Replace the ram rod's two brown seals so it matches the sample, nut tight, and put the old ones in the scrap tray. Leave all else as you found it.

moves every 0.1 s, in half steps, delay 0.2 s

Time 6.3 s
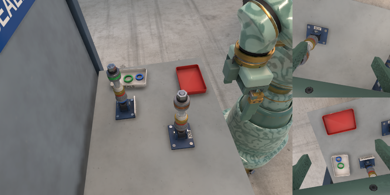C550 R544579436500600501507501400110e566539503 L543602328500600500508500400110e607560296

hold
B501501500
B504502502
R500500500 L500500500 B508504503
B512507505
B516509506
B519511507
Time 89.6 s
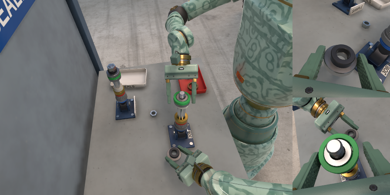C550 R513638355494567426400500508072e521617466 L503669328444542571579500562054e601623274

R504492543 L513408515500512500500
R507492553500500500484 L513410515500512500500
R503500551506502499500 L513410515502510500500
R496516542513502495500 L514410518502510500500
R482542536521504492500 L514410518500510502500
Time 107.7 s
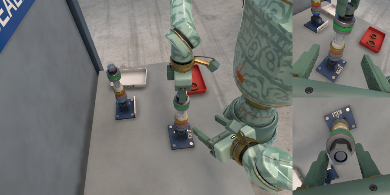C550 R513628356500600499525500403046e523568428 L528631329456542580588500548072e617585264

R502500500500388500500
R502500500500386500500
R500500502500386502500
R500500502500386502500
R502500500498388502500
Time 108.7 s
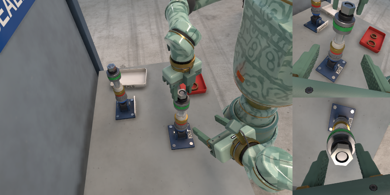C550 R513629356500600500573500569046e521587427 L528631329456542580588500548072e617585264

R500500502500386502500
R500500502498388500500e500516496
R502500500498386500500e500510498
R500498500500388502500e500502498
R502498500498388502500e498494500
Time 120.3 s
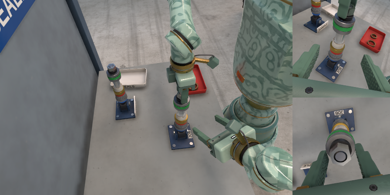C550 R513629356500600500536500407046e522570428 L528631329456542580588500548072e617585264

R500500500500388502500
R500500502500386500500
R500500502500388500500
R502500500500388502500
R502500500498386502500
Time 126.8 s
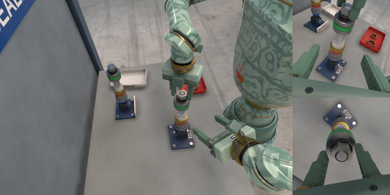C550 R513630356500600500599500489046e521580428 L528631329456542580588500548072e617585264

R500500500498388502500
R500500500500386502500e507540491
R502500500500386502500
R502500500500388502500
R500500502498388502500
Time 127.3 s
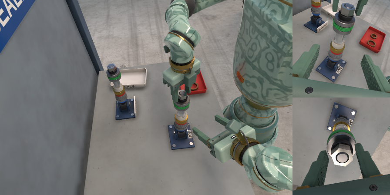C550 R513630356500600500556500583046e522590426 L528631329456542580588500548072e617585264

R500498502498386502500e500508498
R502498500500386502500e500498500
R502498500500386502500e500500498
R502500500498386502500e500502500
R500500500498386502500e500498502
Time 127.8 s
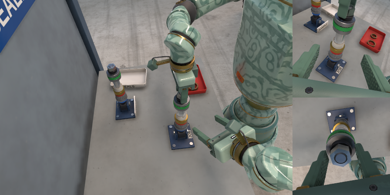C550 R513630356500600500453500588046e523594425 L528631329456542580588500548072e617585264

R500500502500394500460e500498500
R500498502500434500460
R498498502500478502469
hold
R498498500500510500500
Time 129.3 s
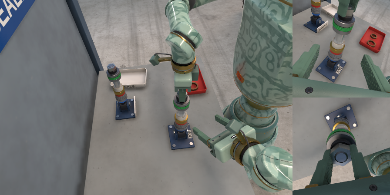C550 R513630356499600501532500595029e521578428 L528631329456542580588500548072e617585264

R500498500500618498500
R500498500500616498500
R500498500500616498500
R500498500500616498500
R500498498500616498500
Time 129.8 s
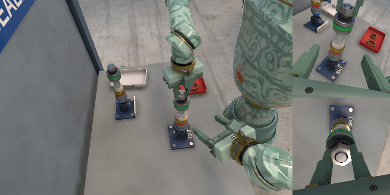C550 R513630357499600500600501504029e522569428 L528631329456542580588500548072e617585264

R500498498500616496500
R500498498500616496500e507486495
R500498500500616496500e500500502
R500498500500616496500e498506504
R500498498498614496500e498504504
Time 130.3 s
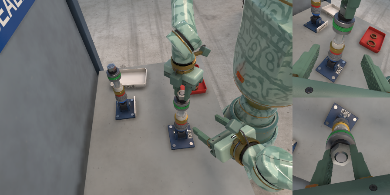C550 R513630357499600500558501419029e525563427 L528631329456542580588500548072e617585264

R500498498498616498500e500498498
R500498498498614498500
R500498498498616498500
R500498498498608498500
R500498498498568498500
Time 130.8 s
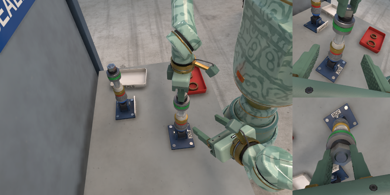C550 R513630357499600501455500411029e526559426 L528631329456542580588500548072e617585264

hold
hold
hold
R500498498500506500521
hold
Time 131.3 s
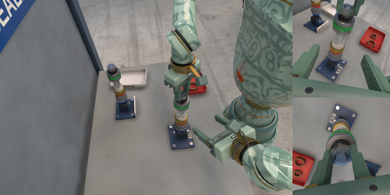C550 R513630357500600500425500434029e528557425 L528631329456542580588500548072e617585264

hold
hold
R502492502
R502480500
R500466500
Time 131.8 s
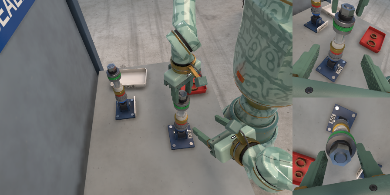C550 R513629356500600500423500436050e528557425 L528631329456542580588500548072e617585264

R502452502
R500450516
R498462540
R497476568
R495486594
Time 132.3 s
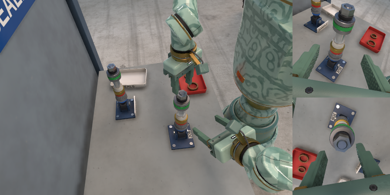C550 R512618362499600500423500436050e528550430 L528631329456542580588500548072e617585264

R495492606
R498498600
R500502578
R501500552
R501500528
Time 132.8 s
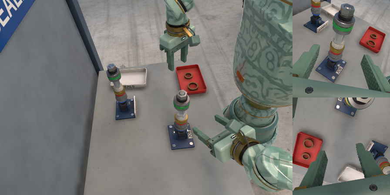C550 R511617385499600500423499436050e525544454 L528631329456542580588500548072e617585264

R501500510
hold
R500500500500500500500
hold
hold
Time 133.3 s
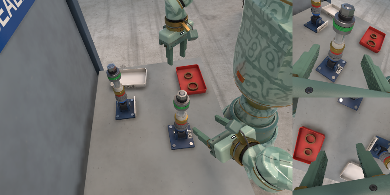C550 R511617389500600500423500436050e525544457 L528631329456542580588500548072e617585264

hold
hold
hold
hold
hold
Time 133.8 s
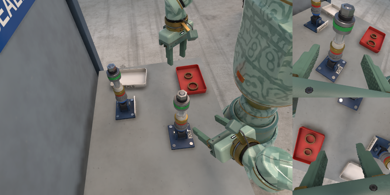C550 R511617389500600500423500436050e525544458 L528631329456542580588500548072e617585264

done
